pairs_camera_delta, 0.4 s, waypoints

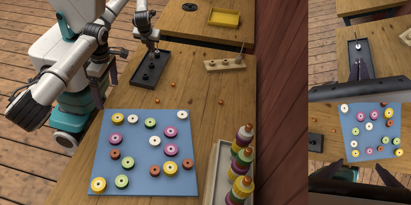R -179 -34 921, 0 68 73, -28 70 -65, 128. L -12 -285 1276, 16 30 94, 94 24 -23, 5. Base. Camera 870, 0 -68 -73

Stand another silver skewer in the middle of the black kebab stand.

R: position x=+0 y=+0 z=+0 | L: position x=+0 y=+17 z=+17 rotation rx=-0.2 ry=+0.3 rz=+0.3 grip=-5 | base forward=+0 left=+0 turn_left=+0.0
